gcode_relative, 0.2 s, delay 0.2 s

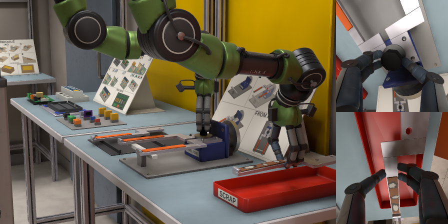R 574 -210 79, 3 -4 -100, -6 -100 4, 20, tips 0 -19 144, 12 18 146, -12 18 146. L 570 138 101, -15 -19 -97, 59 77 -24, 36, tips 0 28 145, 12 -26 146, -12 -25 146. Base. Camera -311 -1164 439, 50 85 -18, 86 -50 -1

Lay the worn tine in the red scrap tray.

T1 G91 G1 X0.0 Y0.0 Z0.0 A0.0 B0.0 C0.0 S5.2
T2 G91 G1 X0.0 Y0.2 Z2.5 A-1.0 B0.5 C18.8 S45.3
T2 M100 (thumb) 0.0 3.4 0.2
T2 M100 (index) 0.0 -3.2 0.2
T2 M100 (middle) 0.0 -3.2 0.2
